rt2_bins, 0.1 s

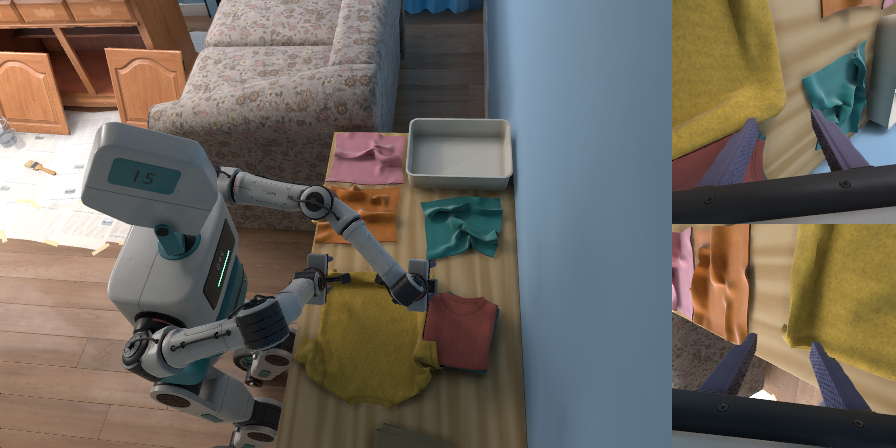R 344 162 75, 0 62 -79, 0 -79 -62, 70. L 630 163 76, 19 60 -77, 0 79 61, 70. Base. Camera 656 -701 1493, -18 58 -79, 98 14 -11

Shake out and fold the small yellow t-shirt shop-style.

0 128 128 128 128 128 128 116 128 128 128 128 128 128 115 128 128 128
